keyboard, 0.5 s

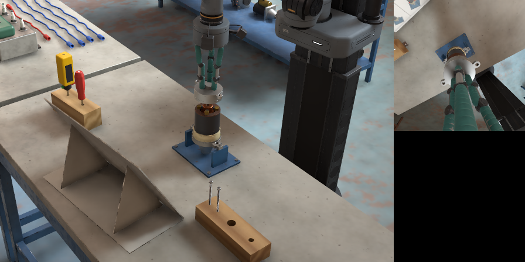R 55 887 1517, 0 100 0, -77 0 64, 25. Base. Camera 1953, 1 57 82, 100 -2 0

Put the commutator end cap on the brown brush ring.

> d1 f7 s1 x10
